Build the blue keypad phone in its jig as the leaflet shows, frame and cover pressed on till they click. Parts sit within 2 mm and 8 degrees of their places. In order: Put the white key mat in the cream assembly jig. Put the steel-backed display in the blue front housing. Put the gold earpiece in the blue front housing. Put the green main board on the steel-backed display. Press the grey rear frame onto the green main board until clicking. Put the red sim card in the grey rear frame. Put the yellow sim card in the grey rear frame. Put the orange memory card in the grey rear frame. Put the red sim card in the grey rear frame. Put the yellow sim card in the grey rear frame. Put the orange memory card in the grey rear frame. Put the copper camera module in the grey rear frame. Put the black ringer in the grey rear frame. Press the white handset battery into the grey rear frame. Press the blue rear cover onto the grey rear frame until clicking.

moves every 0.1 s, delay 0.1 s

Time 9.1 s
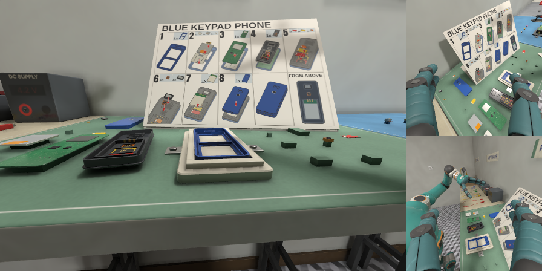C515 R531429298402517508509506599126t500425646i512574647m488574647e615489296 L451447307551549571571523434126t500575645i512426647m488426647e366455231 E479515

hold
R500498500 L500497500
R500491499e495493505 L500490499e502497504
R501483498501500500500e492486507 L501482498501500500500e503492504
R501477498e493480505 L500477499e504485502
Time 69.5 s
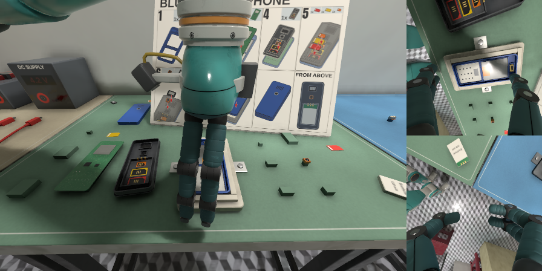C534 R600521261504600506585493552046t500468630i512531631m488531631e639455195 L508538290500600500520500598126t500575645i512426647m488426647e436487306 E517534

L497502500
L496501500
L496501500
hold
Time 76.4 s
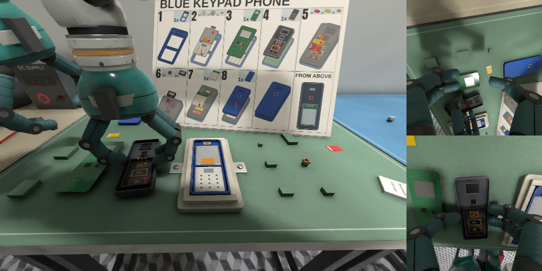C534 R480543296500600500599500515044t500469630i512529631m488529631e551480275 L447527307500599516520485597047t500533630i512469631m488468631e377458274 E517534

R500497500t500508497i500493498m500494498 L502501499499504500500
R501491500501500501500 L504501497498511501500
R504487500504500503500t500509497i500492498 L507502494498520503500
R510486500508500505500 L510505491497529504500
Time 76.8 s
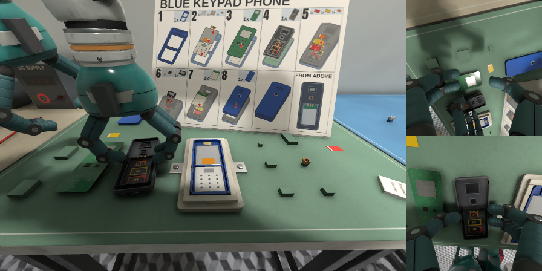C534 R480542296500600500599500515044t500469630i512529631m488529631e552479275 L447528307501599515525486596047t500533630i512469631m488468631e378458275 E517534

R518485499512500507500 L512507489496535504500
R526484499514500509500e548500497 L512508489496539504500
R534481498514500508500 L512510489496540503500
R541477499512501506500 L512512490496540503500
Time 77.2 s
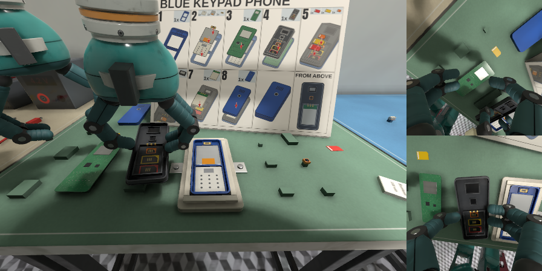C534 R487535296489598517598508516044t500469630i512529631m488529631e568478275 L452530302500600509571494570047t500533630i512469631m488468631e380463279 E517534

R545476499509501503500t500510496i500491497m500493497 L510512492496538502500
R548479499505500500500 L508512493496535501500
R549484500502500497500 L506510494497528501500
R551489501500500495500 L505508495498520500500
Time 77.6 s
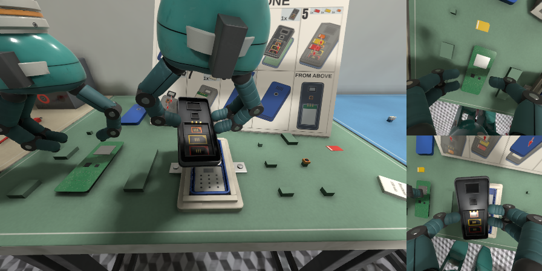C534 R507524296484594531598511516044t500469630i512529631m488529631e590473269 L457536298500600502598499520047t500533630i512469631m488468631e384469283 E517534

R552496501499501495500 L503504497499512500500e503500503
R552502500499501495500 L501501499499505500500
R551507500500501494500
R549511500500501494500
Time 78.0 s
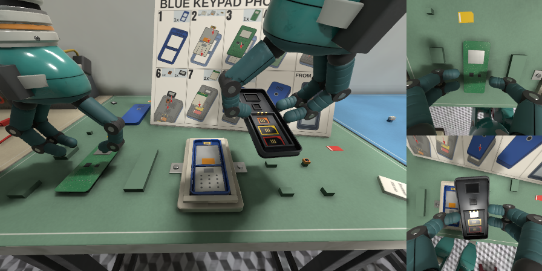C534 R527522296490594531599505515044t500469630i512529631m488529631e608469259 L458538296500600500600500499047t500533630i512469631m488468631e385470285 E517534

R543511501500501496500
R534509500501501497500
R521506500
R509503500
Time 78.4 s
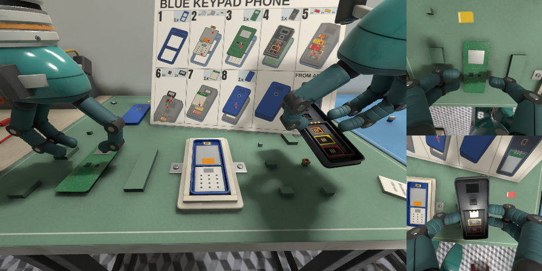C534 R549526296497595532599498514044t500469630i512529631m488529631e619469248 L458538296500600500600500499047t500533630i512469631m488468631e385470285 E517534

hold
hold
hold
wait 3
L501508500
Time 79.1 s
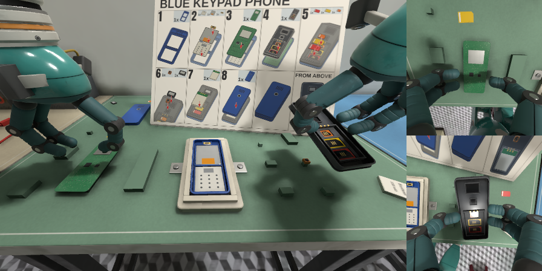C534 R551527296498595532599497514044t500469630i512529631m488529631e620469247 L458538296500600500600500499047t500533630i512469631m488468631e385470285 E517534

L501515501500499500500
L501517501
L500514500
L500508499
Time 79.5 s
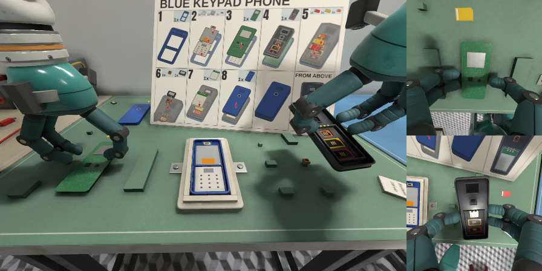C534 R551527296498595532599497514044t500469630i512529631m488529631e620469247 L459543297500600500600500500047t500533630i512469631m488468631e386473285 E517534

hold
hold
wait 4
Lt500496500i500505500m500505500
hold
